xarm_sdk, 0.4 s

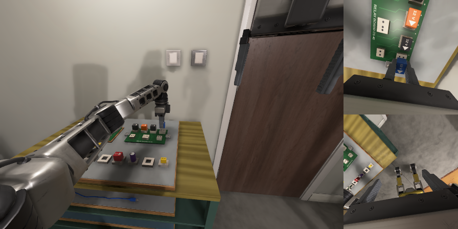R 403 15 368, 0 0 -100, 0 -100 0, 110. L 566 412 80, 0 0 -100, 88 47 0, 23. Base. Camera 117 51 404, 76 50 -42, 55 -83 0
right.set_servo_cartesian([403.0, 15.1, 368.1, 180.0, 0.0, 0.0])
right.set_gripper_position(850)
left.set_servo_cartesian([566.0, 411.6, 80.1, -179.9, 0.0, 118.3])
left.set_gripper_position(177)
base.move(0.0, 0.0, 0.0)

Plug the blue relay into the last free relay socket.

left.set_servo_cartesian([566.0, 411.6, 61.9, -179.9, 0.0, 118.3])
left.set_gripper_position(0)
